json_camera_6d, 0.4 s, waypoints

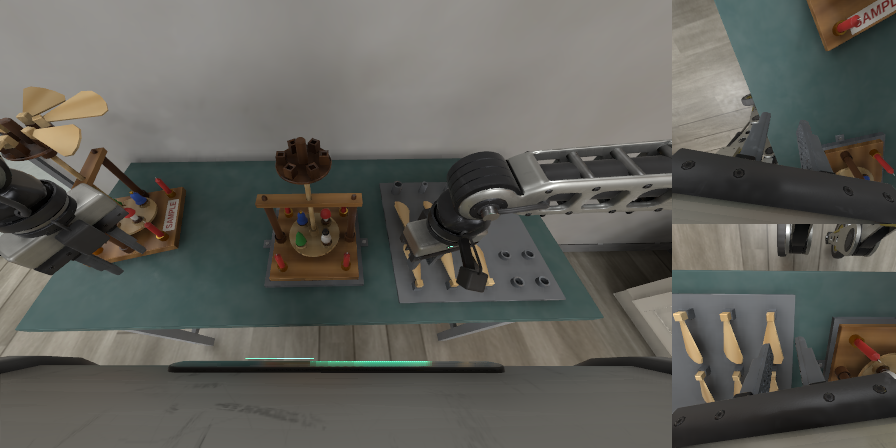R 165 70 432, 0 54 84, -97 21 -14, 29. L -360 56 381, 0 54 84, 46 -75 48, 34. Base. Head 0 57. Camera 1333, 0 -55 -84
{"right": {"position": [0.165, 0.070, 0.432], "rotation": [0.254, 0.812, -0.526, -0.967, 0.212, -0.140], "gripper": 0.029}, "left": {"position": [-0.360, 0.056, 0.381], "rotation": [-0.888, -0.386, 0.251, 0.461, -0.745, 0.482], "gripper": 0.034}, "base": [0.000, 0.000, 0.000], "head": [0.001, 0.994]}

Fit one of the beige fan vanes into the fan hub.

{"right": {"position": [0.189, 0.120, 0.486], "rotation": [0.025, 0.838, -0.545, -1.000, 0.019, -0.016], "gripper": 0.029}, "left": {"position": [-0.359, 0.056, 0.381], "rotation": [-0.888, -0.387, 0.251, 0.461, -0.745, 0.482], "gripper": 0.034}, "base": [0.000, 0.000, 0.000], "head": [0.002, 0.993]}
